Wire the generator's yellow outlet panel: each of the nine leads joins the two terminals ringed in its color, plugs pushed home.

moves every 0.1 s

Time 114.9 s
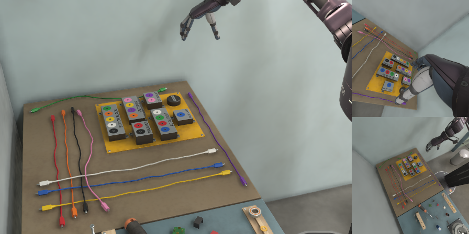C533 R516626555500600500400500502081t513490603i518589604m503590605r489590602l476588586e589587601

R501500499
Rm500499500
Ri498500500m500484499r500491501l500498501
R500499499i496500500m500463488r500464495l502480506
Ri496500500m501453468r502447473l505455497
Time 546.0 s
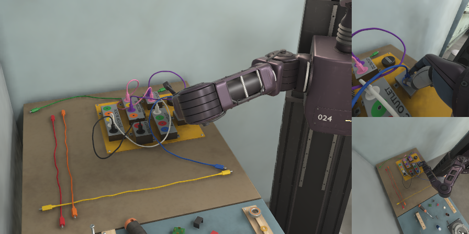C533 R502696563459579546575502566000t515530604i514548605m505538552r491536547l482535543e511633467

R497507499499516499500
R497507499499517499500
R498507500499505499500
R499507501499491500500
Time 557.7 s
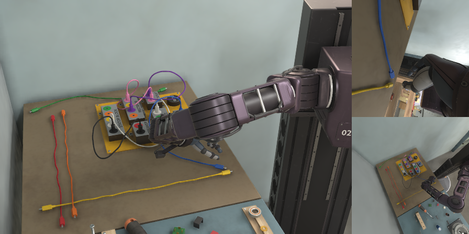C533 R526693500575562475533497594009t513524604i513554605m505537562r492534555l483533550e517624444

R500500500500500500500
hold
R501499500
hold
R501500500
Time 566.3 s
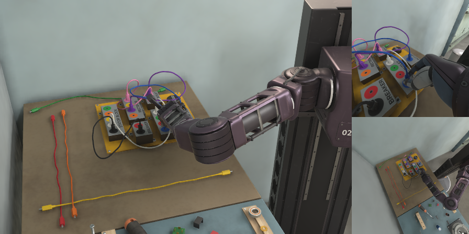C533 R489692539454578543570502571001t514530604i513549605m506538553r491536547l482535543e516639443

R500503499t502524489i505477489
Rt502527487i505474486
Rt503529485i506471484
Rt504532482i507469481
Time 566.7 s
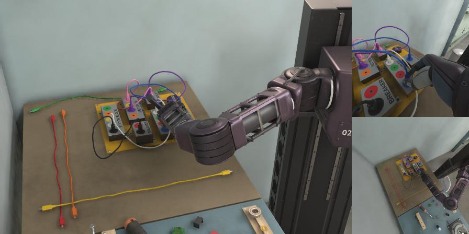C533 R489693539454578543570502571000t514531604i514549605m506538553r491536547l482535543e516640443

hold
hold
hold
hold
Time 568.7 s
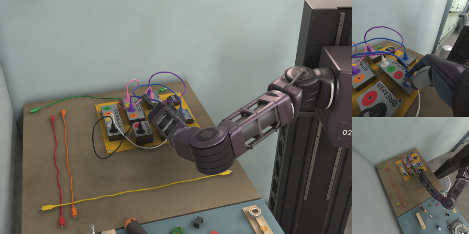C533 R489694539464578552583501556000t516531603i513549605m506538553r491536547l482535543e517647444

R499502499500506500500
R500503500499490500500e501489496
R501503500499481500500
R501503500499479500500
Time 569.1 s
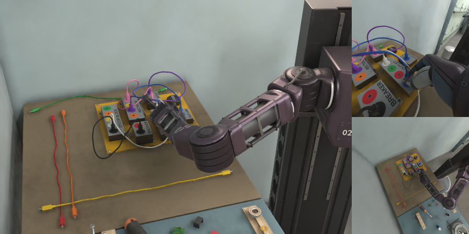C533 R489694539459578547576501564000t516531604i513549605m506538553r491536547l482535543e516645443

R501503499500486500500
R500503499500493500500
hold
hold
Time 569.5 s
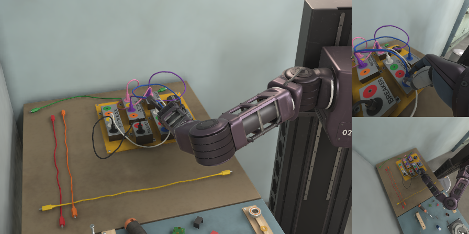C533 R489694539455578543570501571000t517531604i513549605m506538553r491536547l482535543e516641443

hold
R499504499499492500500
R499505499499485501500e489460515
R501505499499483500500e493474509
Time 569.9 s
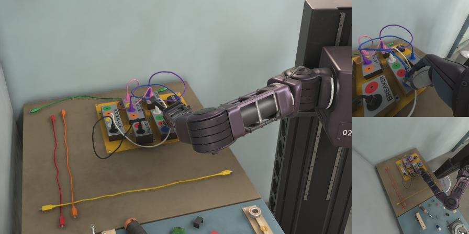C533 R489694539449578537561502579000t517532603i513549605m506538553r491536547l482535543e515634445

R502506499500486499500e501508498
R499506498500486499500
R498506498499490500500
R498506498498499500500
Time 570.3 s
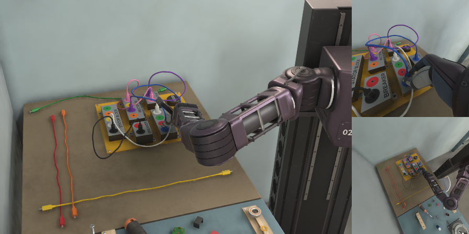C533 R490694539445577531550501587000t518531604i513548605m506538553r491536547l482535543e517641443

R498506497498508499500
R496506496498512500500e491470512
R495506496499514500500e500507498
R496506496499516500500e508534489
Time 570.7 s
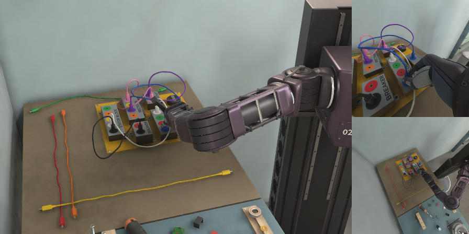C533 R489694539449578537561502579000t518531604i513548605m506538553r491536547l482535543e515634445

R496506496499519499500e507540493
R496506497499521500500e503534500
R496505497500522500500
R496505497500522500500
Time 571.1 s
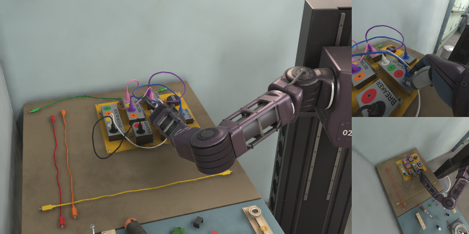C533 R489695539463578551582501558000t517531604i513549605m506538553r491536547l482535543e517647443

R498505498499511500500
R499505499499495500500
R500505500499482500500
R500505500499478500500
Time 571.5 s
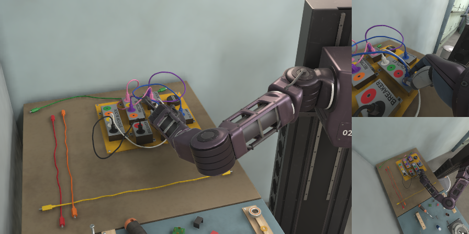C533 R489695539461578550580501560000t517531604i513548605m506538553r491536547l482535543e517648443

R500505500499483500500e498478499
Re497486502
hold
hold
hold
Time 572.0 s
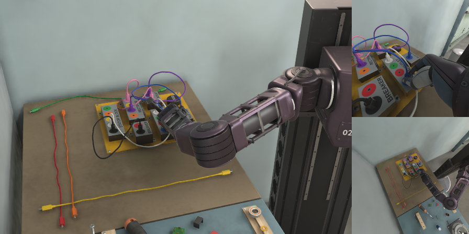C533 R489695539455578544570501571000t518531604i513548604m506538553r491536547l482535543e517642443

R497505499499492500500
R497506499499484500500e489460513
R500506500499482500500e492473509
R500506500499485500500
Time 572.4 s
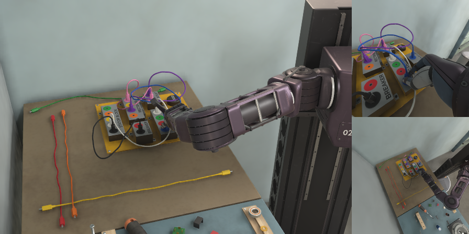C533 R489695539449578536559502580000t518531604i514548604m506538553r491536547l482535543e514633445

R499506500499486500500
R498506499499490500500
R497506498499499500500e500504500
R497506497499509499500
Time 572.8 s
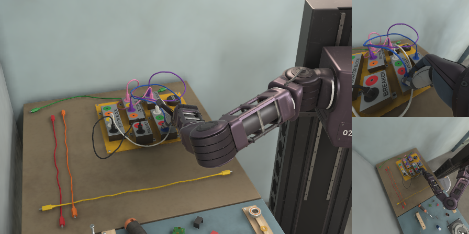C533 R490695539445578531551501586000t520530604i514547604m506538553r491536547l482535543e516641443

R495506497498513500500e494481507
R494507497498515500500e502513497
R495506497499518500500
R495507497499521499500
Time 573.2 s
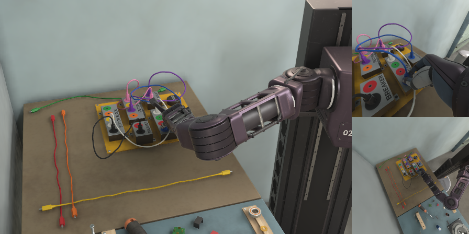C533 R489695539452578541567502574000t518530604i514548604m506538553r491536547l482535543e516640443

R495507498499522499500
R495507498499522500500
R496507499500519500500
R498508499499506500500
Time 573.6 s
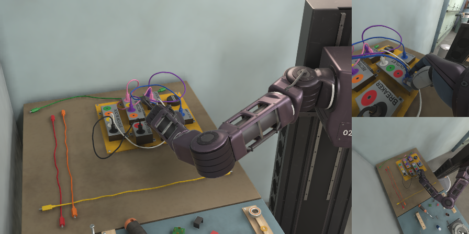C533 R489695539464578552583502556000t515531604i514548605m506538553r491536547l482535543e517651445

R499508500499491499500e500492498
R500509500498481500500e501483495
R500508500498479500500e500477495
R499508500499486500500e498482499
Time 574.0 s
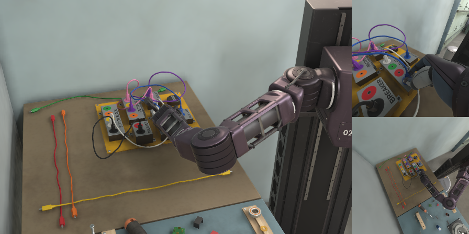C533 R489695539456577546574502567000t517531604i514548605m506538553r491536547l482535543e517645443

R498508500499493499500e498493501
Re498499502
hold
hold
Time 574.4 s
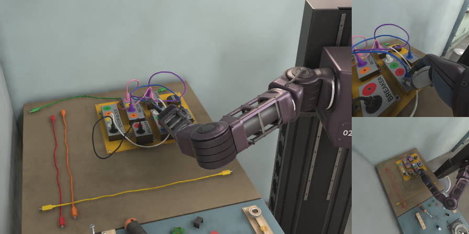C533 R489695539454578544570501571000t517531604i514548604m506538553r491536547l482535543e517643443

hold
R498506499t500529485i506472485m500499501r500500501l500500501
R498505499t498516493i503485493m500499504r501498502l500500502
R497504499499500500500t496500500i500501500m500499507r500499505l501498505
R497503500t495494501i498506501m500499507r500499507l501498506
R498501500t494493501i498506501m500500506r500499506
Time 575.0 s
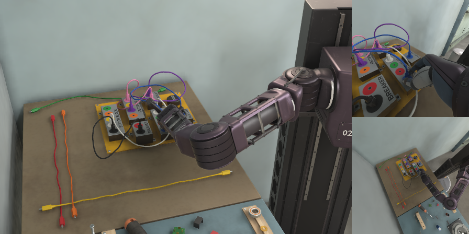C533 R489695539454578543570501571001t517530604i514551605m506537558r492534550l482534546e517643443

R500498500t496493500i498504500m500500503l500499503
R502494499t499497500l500500501
R503491498i499501500
R505488497t501501500i500499500
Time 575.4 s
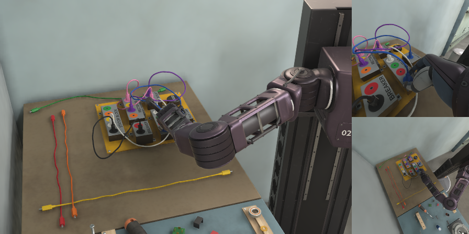C533 R488694538454578543570502571010t512523604i512556605m506537562r492533555l482533550e517642442

R506484496
R506479495
R505473496
R504464497501500499500
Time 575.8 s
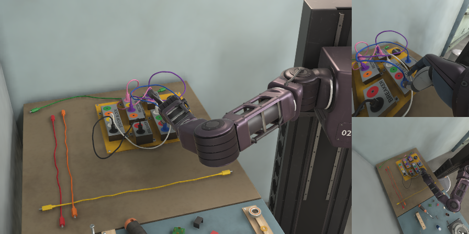C533 R490686537454578543570502571009t513524604i513555605m506537562r492533555l482533550e519638440

R503456498
R502449499e504480498
R501447500
R501450501
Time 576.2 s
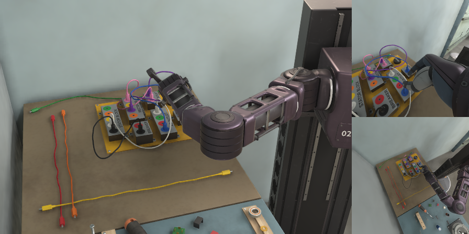C533 R491668536455578543570501571009t513524604i513555605m506537562r492533555l482533550e521631438

R501456501
R501468500
R501480500
R501491500
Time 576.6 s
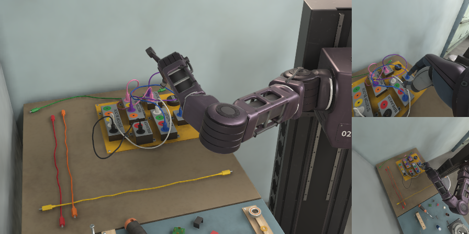C533 R491655536455578543570501571009t513524604i513555605m506537562r492533555l482533550e522628438

R501496501
hold
hold
hold
B497498500
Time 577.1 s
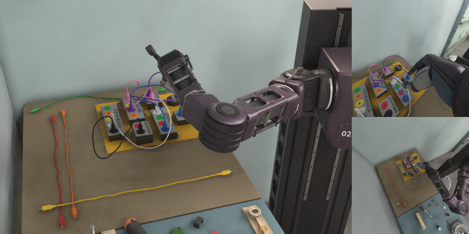C533 R491654536455578543570501571009t513524604i513555605m506537562r492533555l482533550e522627438

B489494500
B477488501
R499501503 B466482501
B456477501
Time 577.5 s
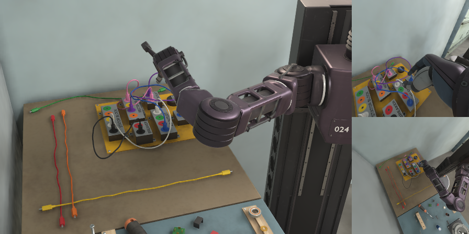C533 R488654542455578544570500572009t513524604i513555605m506537562r492533555l482533550e517628447

B450474502
B445471502
B443470502
B444470502
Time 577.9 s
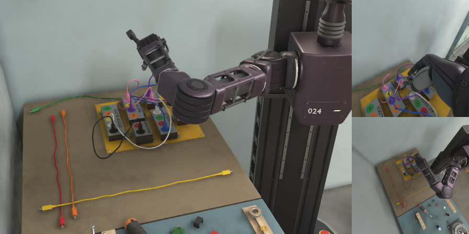C533 R476654563455578543570501572009t513524604i513555605m506537562r492533555l482533550e506628469

B449473502
B455476501
B465481501
B475487501
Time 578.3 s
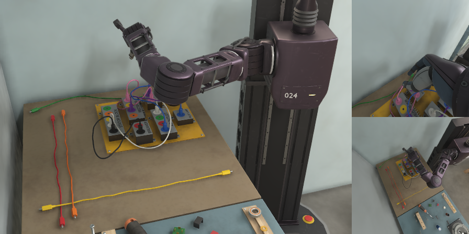C533 R463654586455578543569501572009t513524604i513555605m506537562r492533555l482533550e496628487

R502499497501500500500 B487493501
hold
hold
R501499498
